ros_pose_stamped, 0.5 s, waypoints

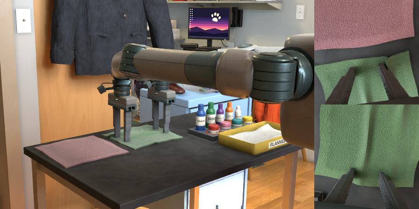R 790 -27 778, 0 0 -100, 100 -3 0, 56. L 793 168 777, 0 1 -100, 100 -3 0, 56. Base. Camera -534 1108 1274, 75 -63 -22, -64 -77 1
right_pose: {position: {x: 0.7900, y: -0.0270, z: 0.7777}, orientation: {x: 0.717, y: 0.697, z: 0.003, w: 0.001}}
right_gripper: {position: 0.0562}
left_pose: {position: {x: 0.7934, y: 0.1681, z: 0.7770}, orientation: {x: -0.716, y: -0.698, z: -0.003, w: 0.001}}
left_gripper: {position: 0.0558}
base: {forward: 0.0000, left: 0.0000, turn_left: 0.000}

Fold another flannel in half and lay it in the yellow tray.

right_pose: {position: {x: 0.7938, y: -0.0271, z: 0.7748}, orientation: {x: 0.717, y: 0.697, z: 0.002, w: 0.001}}
left_pose: {position: {x: 0.7959, y: 0.1676, z: 0.7747}, orientation: {x: -0.715, y: -0.699, z: 0.000, w: 0.000}}
base: {forward: -0.0007, left: 0.0000, turn_left: 0.000}
